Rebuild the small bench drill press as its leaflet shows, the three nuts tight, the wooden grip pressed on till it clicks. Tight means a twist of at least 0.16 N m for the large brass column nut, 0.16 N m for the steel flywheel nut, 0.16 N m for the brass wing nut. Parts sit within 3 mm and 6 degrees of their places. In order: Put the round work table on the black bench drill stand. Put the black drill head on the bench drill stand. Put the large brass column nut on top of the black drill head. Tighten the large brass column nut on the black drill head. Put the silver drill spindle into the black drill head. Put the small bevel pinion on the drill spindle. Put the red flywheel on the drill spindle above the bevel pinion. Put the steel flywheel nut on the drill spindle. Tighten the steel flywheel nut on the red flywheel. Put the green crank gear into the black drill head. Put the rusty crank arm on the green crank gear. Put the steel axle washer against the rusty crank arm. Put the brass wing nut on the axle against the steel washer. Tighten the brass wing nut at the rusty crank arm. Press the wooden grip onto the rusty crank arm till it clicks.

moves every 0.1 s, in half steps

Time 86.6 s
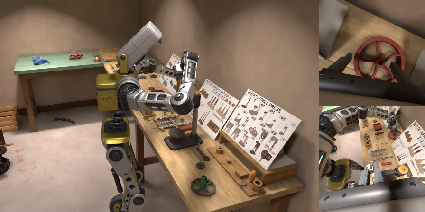C526 R534641633477571567594499534012e531634533 L567741784531594518550500413109e489661747

R500524498e498510494
R500510500e498502496
hold
hold
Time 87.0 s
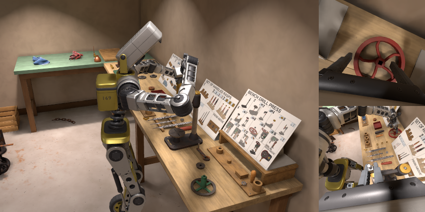C526 R534645633477571566594499534012e531635532 L567741784531594518550500413109e489661747

R500496498
R500500498
R500514498
R500532498
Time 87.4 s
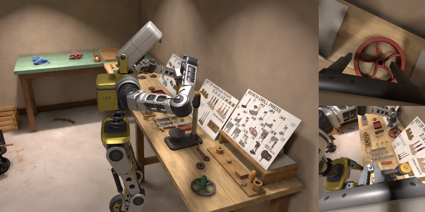C526 R534648633477571567594499534012e531636532 L567741784531594518550500413109e489661747

R500546500
R500552500
R500552498
R500550498
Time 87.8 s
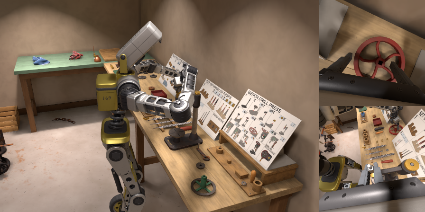C526 R534660633477571567594499534012e530641530 L567741784531594518550500413109e489661747

R500544498
R500534500
R500516500
hold
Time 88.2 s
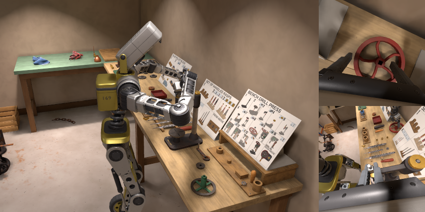C526 R534666633477571567594499534012e530645529 L567741784531594518550500413109e489661747

hold
R498502498500498500528
hold
R500502500500500500500
hold
